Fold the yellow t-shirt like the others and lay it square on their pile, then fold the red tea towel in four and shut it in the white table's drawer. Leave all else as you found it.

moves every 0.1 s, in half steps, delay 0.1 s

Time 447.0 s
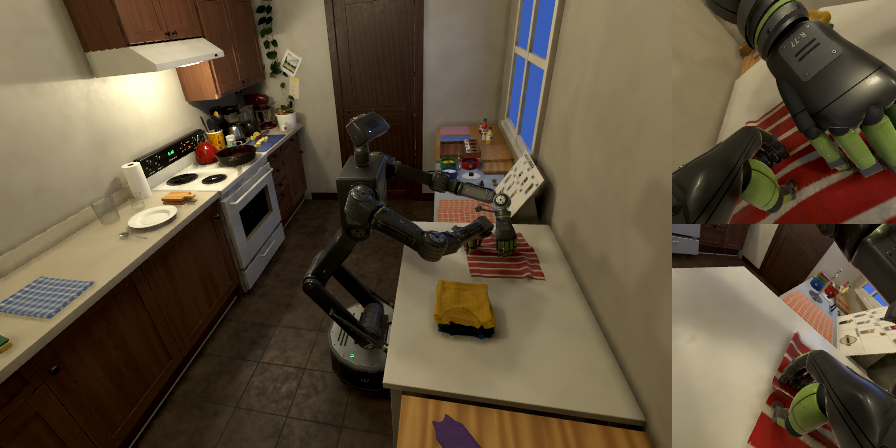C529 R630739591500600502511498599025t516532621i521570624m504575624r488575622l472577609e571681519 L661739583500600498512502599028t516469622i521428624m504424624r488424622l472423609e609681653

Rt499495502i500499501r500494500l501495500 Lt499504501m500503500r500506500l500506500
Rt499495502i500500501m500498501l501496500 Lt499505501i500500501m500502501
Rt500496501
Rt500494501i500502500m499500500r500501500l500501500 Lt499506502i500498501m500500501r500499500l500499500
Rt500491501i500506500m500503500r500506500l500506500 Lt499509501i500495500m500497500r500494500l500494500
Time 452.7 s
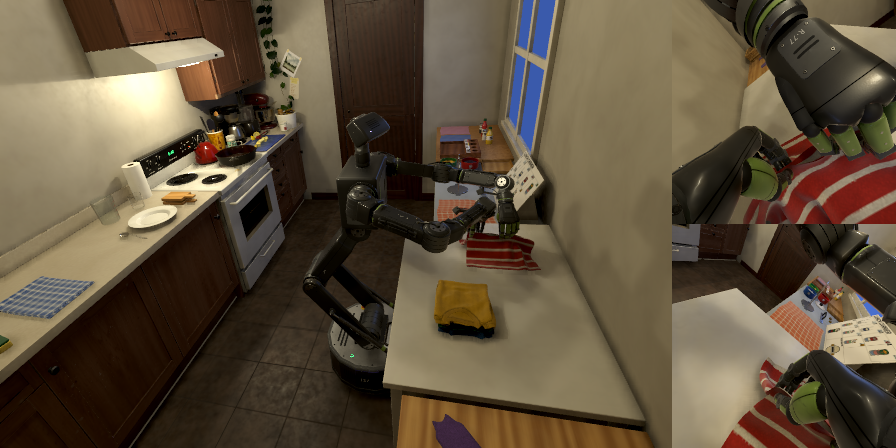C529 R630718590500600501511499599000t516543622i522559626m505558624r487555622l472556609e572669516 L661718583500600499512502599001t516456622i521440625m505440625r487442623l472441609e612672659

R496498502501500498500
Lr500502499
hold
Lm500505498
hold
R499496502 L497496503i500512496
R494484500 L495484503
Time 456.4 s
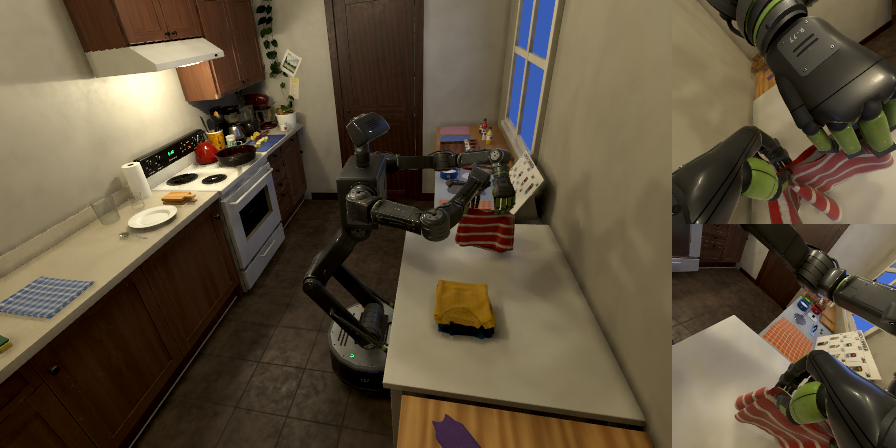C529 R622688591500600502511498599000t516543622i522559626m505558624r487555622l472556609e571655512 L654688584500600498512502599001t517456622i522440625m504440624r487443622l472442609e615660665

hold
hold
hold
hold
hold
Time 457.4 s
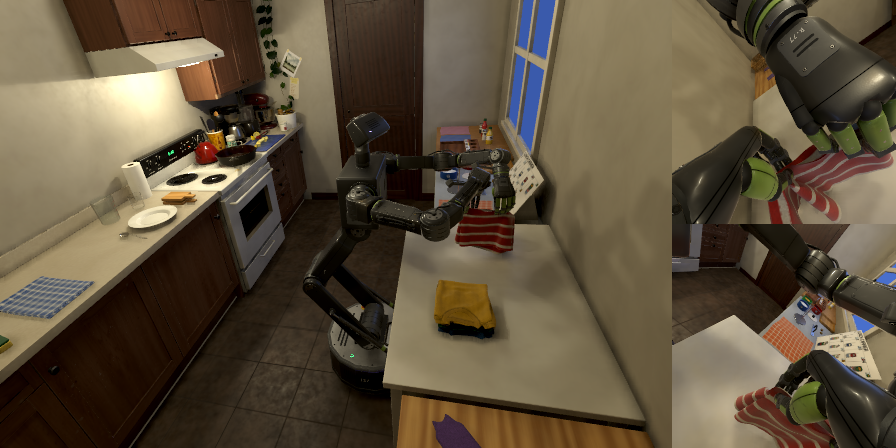C529 R622688591500600502511498599000t516543622i522559626m505558624r487555622l472556609e571655512 L654688584500600498512502599001t517456622i522440625m504440624r487443622l472442609e615660665

hold
R507494541500502500500 L507494541501502498500e499492528
R519490579500504500500 L518490581501504498500
R522492595497506500500 L522490595500504500500
R518494587497506500500 L518494587502504501500
R514494570498504499500 L514494570503504500500
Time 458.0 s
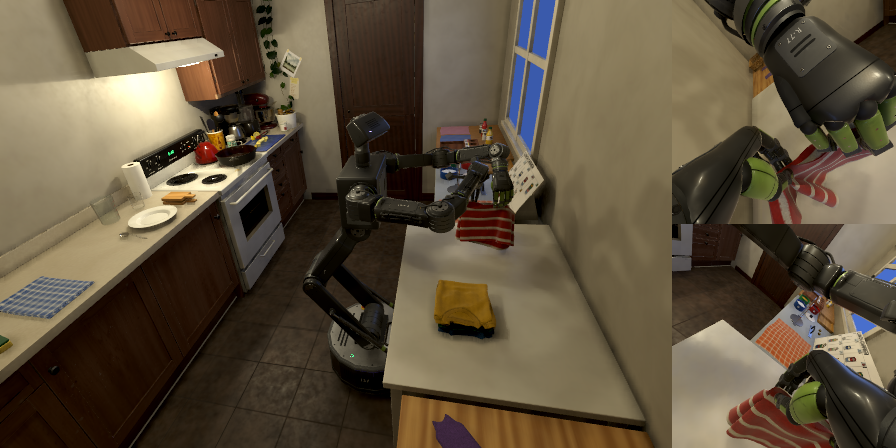C529 R626687607500600501515500599000t516543622i522559626m505558624r487555622l472556609e578653521 L658687600500600499514501599001t517456622i522440625m504440624r487443622l472442609e614659674

R511494554e521486547 L510496556
R507496535500502500500e516488537 L506496536500502500500
R502498523 L502498523500502500500
R492502512501502498500 L492502512
R485510503 L483508504
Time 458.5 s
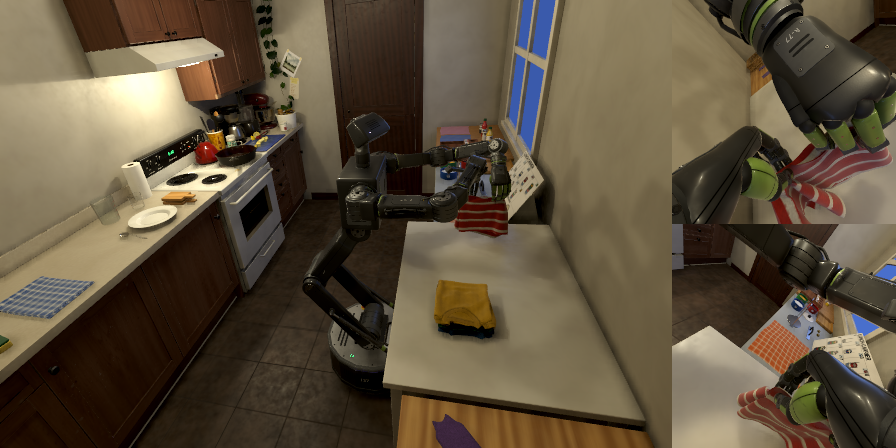C529 R628687619499600500516500599000t516543622i522559626m505558624r487555622l472556609e583650533 L660686612500600499516500599001t517456622i522440625m504440624r487443622l472442609e614660682

R473518501 L472516502e495512522
R465524504 L463522503e494516526
R459526505 L459526505e492520528
R459526502 L459526505e491518529
R457522501 L457522501502500501500
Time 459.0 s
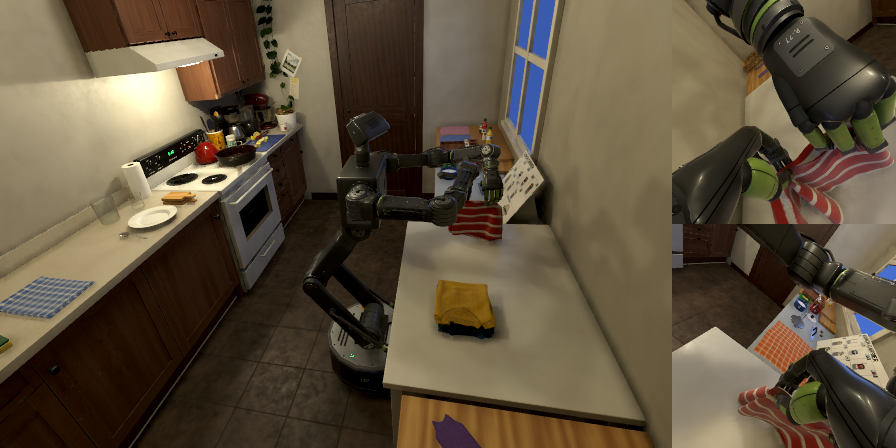C529 R620693620500600500517500599000t516543622i522559626m505558624r487555622l472556609e582652529 L652692613500600500516500599001t517456622i522440625m504440624r487443622l472442609e612664689

R457518498503500500500 L456518496503500500500
R457516492 L456516494506500500500
R454518489506500500500 L455516488507500498500
R456520486508500499500 L458516485507500498500
R463518484508500499500 L463516484507500501500
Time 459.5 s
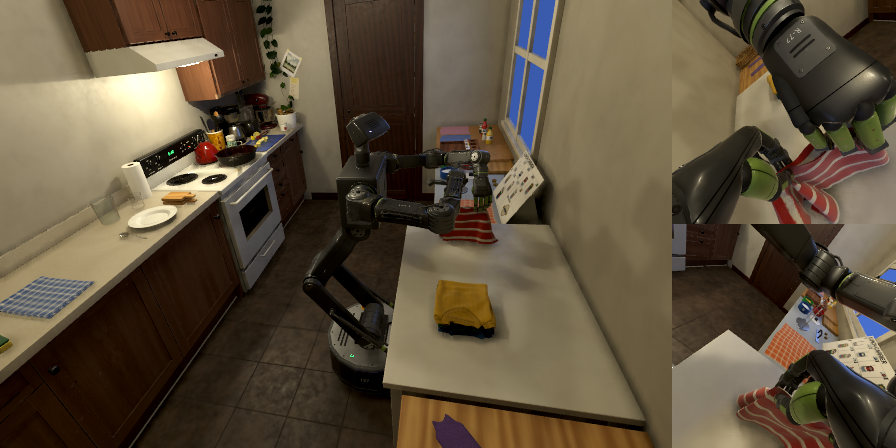C529 R609698619501600504517496598000t516543622i522559626m505558624r487555622l472556609e578656523 L641698612501600504516496599001t517456622i522440625m504440624r487443622l472442609e609667695

R478510489 L478510489
R491502495
L497498500
hold
L497498500
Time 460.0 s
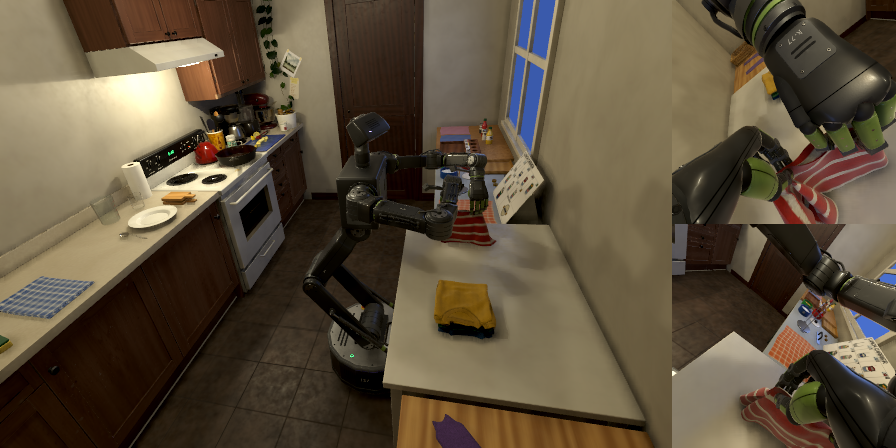C529 R605700617501600507517493598000t516543622i522559626m505558624r487555622l472556609e576659518 L637700610501600507516493598001t517456622i522440625m504440624r487443622l472442609e609668694

hold
L498498499501500498500
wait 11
Lt501487495i499510497m500504499
Lt500489496i499509497m500503499
L497496500t500490496
Lt500496498i499506498m500502499r501500500l500499500
Lt499507501i500500499m500498500r501496500l500494500
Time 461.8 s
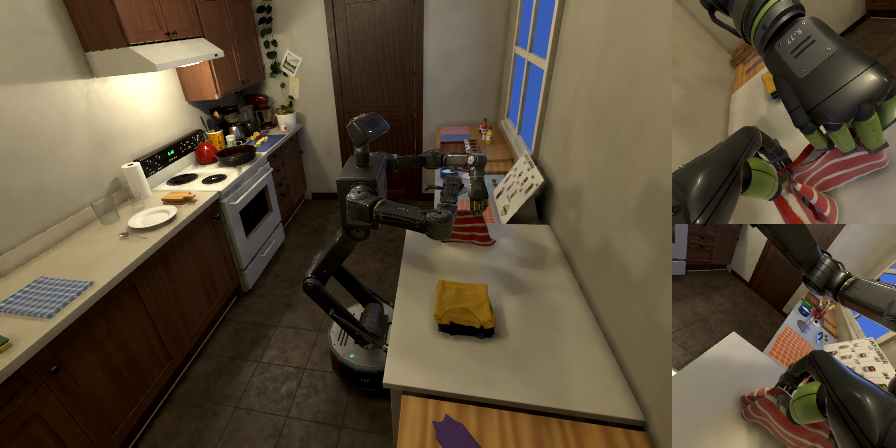C529 R605700617501600507517493598000t516543622i522559626m505558624r487555622l472556609e576659518 L637700610501600507516493598001t516456622i521440625m504440625r487443622l472442609e610668694

Lt499513502i500497500m500497500r500494500l500493500
Lt499513502l501494500
L497496497
Lt500506500i500496500m500496500r500496500l500496500
L497496500t500503500i500497500
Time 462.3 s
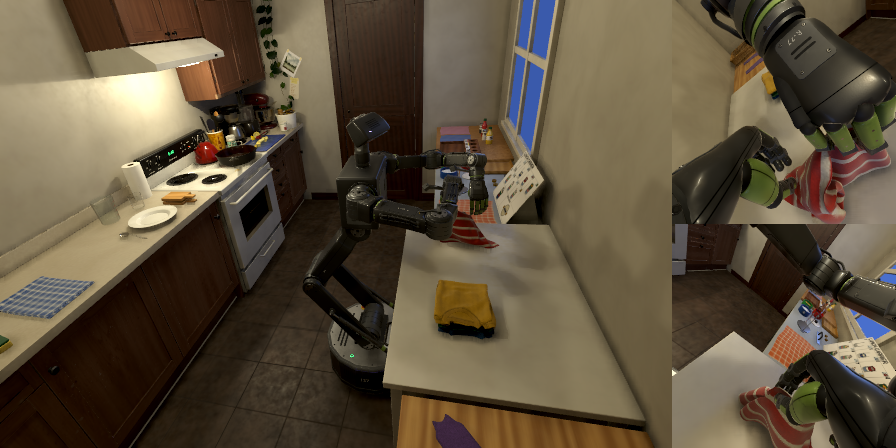C529 R605700617501600507517493598000t516543622i522559626m505558624r487555622l472556609e576659518 L637700610501600507516493598017t515469624i521437625m504437625r487437622l473435609e610668694

Ll500497500
hold
L499496502500498500500t500503500i500497500m500497500r500497500l500497500
L502486504498490499500
L505478507497482500500t500505500i500495500m500495500r500495500l500495500
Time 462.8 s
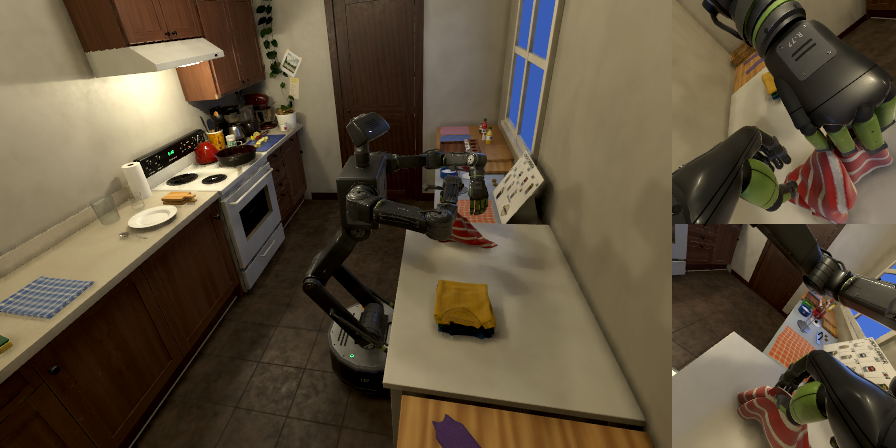C529 R605700617501600507517493598000t516543622i522559626m505558624r487555622l472556609e576659518 L637699610501600507516493599024t515473624i521434625m504433625r487433622l473431609e609668694

L506474508497478500500
L508476509497478500500t500505500i500495500m500495500r500495500l500494500
L507476511497478500500t500504500i500496500l500496500
L507476511497478500500t500506500i500495500m500495500r500495499l500495500
L508482512497472497500t500504500i500496500
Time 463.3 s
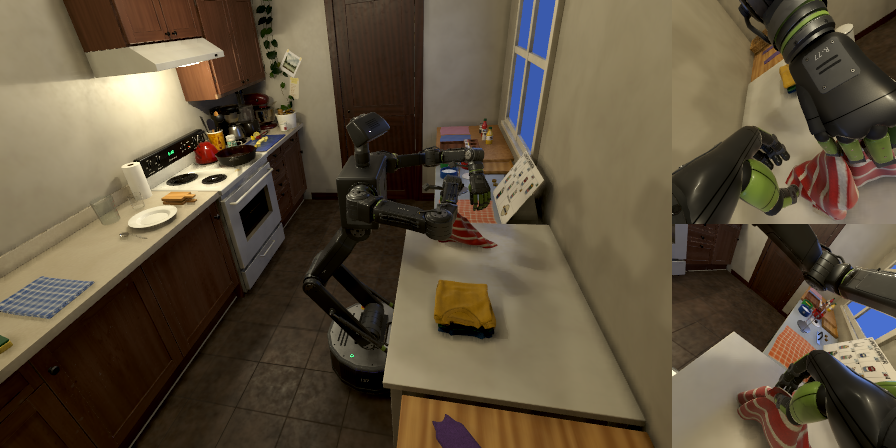C529 R605700617501600507517493598000t516543622i522559626m505558624r487555622l472556609e576659518 L640694613500600504497496600037t515479624i521427625m504427625r487427622l472424609e608666698

L510488516498468499500t500505500i500495500m500495500r500495500l500495500
L510492519498466499500
L510490519498466499500t500505500i500495500m500495500r500495500l500495500
L510490519498466499500e490490521
L510490519498466499500t500506500i500495500m500495500r500495500l500495500e490488521
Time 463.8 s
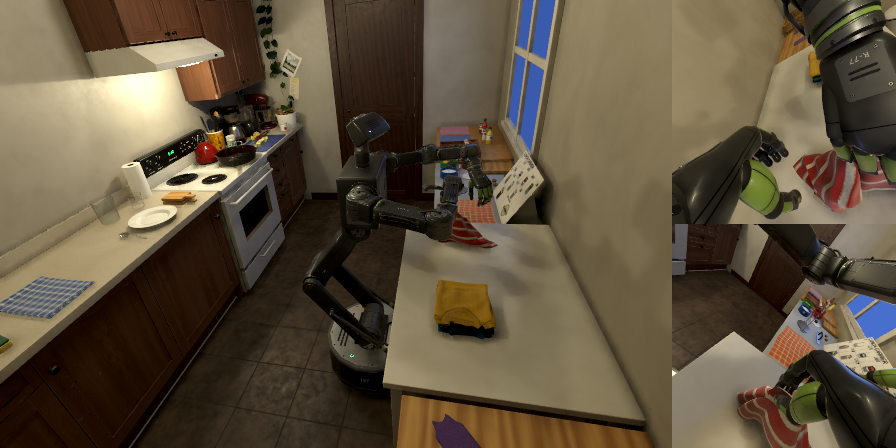C529 R605700617501600507517493598000t516543622i522559626m505558624r487555622l472556609e576659518 L643691617500600502468498595049t515485624i521421625m504421625r487420622l472418610e606664705

L510490519498466499500e491492516
L508492515498470499500e493492515
L503494508498482499500e496494507
L499498502
hold
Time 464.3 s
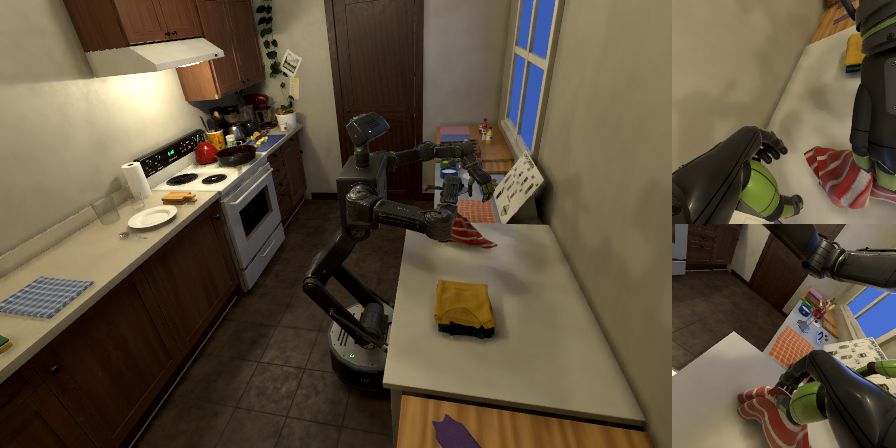C529 R605701617501600507517493598000t516543622i522559626m505558624r487555622l472556609e576659518 L646689622500600500443500582060t515491624i521416625m504416625r487416622l472413609e603661709

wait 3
L497498497
hold
L497498497
L497498497
hold
hold
R485500495498496499500
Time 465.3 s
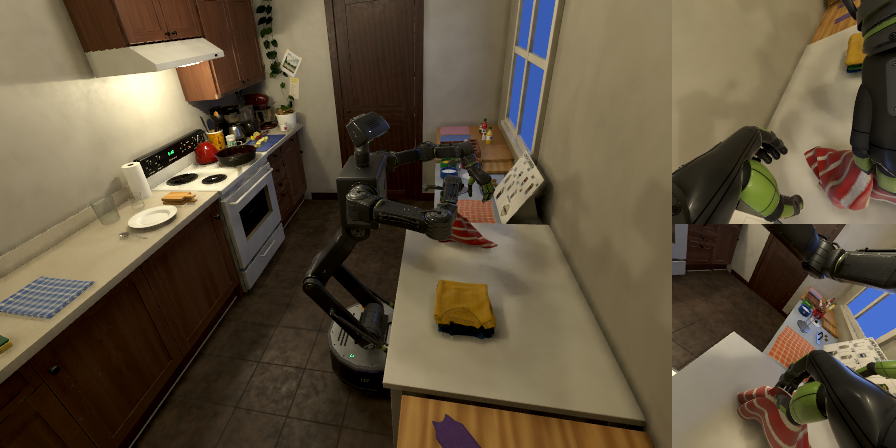C529 R605700617501600507517493598000t516543622i522559626m505558624r487555622l472556609e576659518 L646689622500600500443500582060t515491624i521416625m504416625r487416622l472413609e604662709

R471502491498490499500
R462506486498486499500
R460506485499486502500
R459508486499486502500
R459508486497486500500
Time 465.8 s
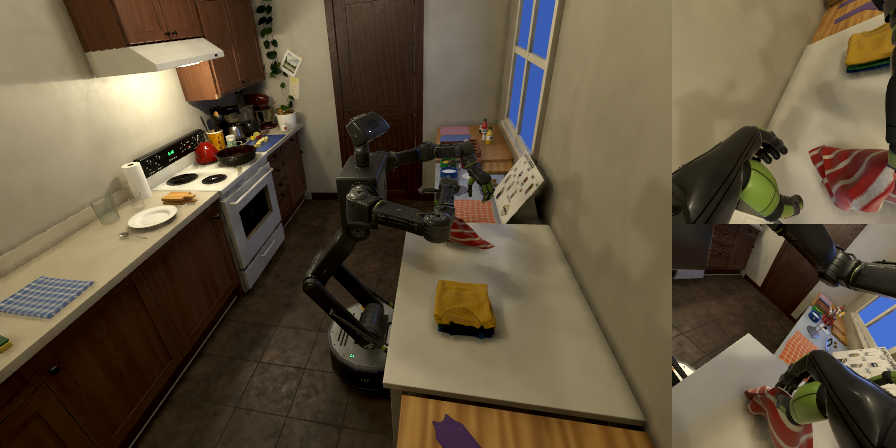C529 R598702614500600505507495600000t516543622i522559626m505558624r487555622l472556609e574660515 L646689621500600500443500582060t515491624i521416625m504416625r487416622l472413609e604662709

R461508488497486500500
R461510488497486500500
R460512485497486500500
R459512483499488502500e487500484
R459512486499488502500e489504488
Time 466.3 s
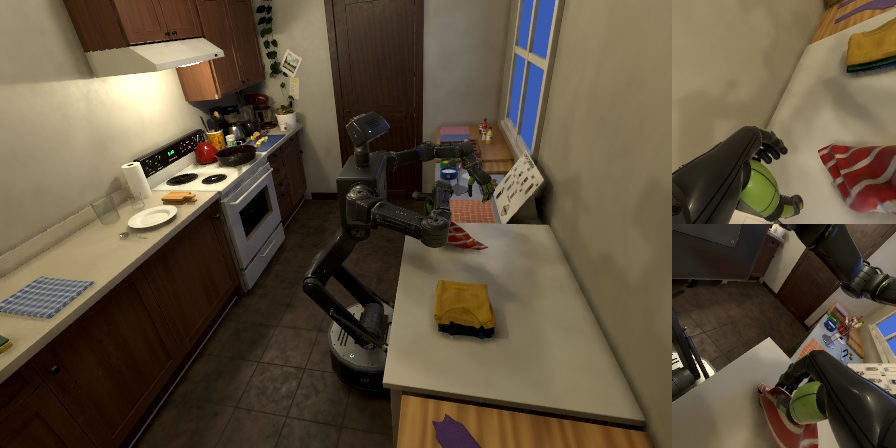C529 R587705610500600503494497600000t516543622i522559626m505558624r487554622l472556609e571662512 L646689622500600500443500582060t515491624i521416625m504416625r487416622l472413609e604662709

R460512485497486500500e489510488
R460516485498486499500e488508487
R460518485498488499500
R460518485497488500500
R459520483497486500500
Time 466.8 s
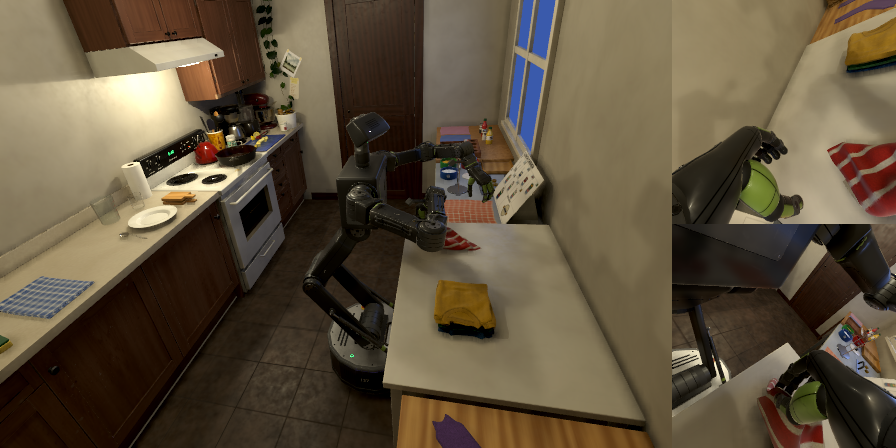C529 R577710606500600501482499598000t517543622i522559626m505558624r487554622l472556609e567663508 L646689621500600500443500582060t515491624i521416625m504416625r487416622l472413609e604662709

R459520483499486502500
R460520485500488500500
R471514488500492500500
R487506494
hold
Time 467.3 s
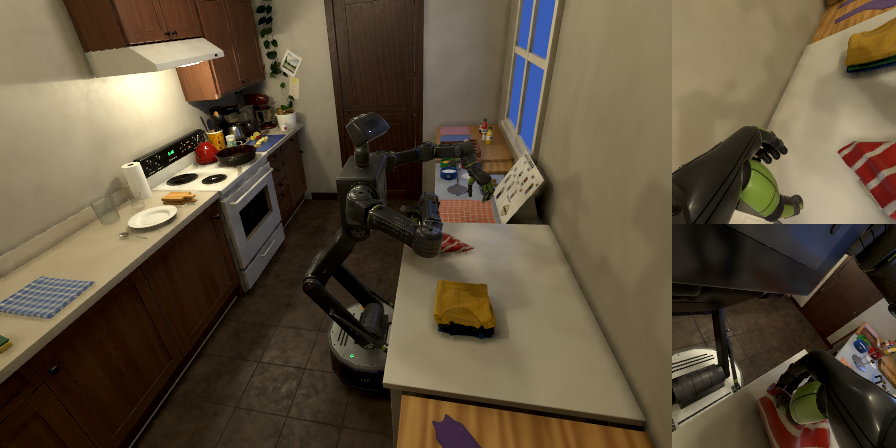C529 R568715602500600500472499596000t517543622i522559626m505558624r487554622l472556609e564667505 L646689621500600500443500582060t515491624i521416625m504416625r487416622l472413609e604662709

hold
hold
L476510500500504500500
L453522502500508500500
L445528506500510500500
L446526504500510500500
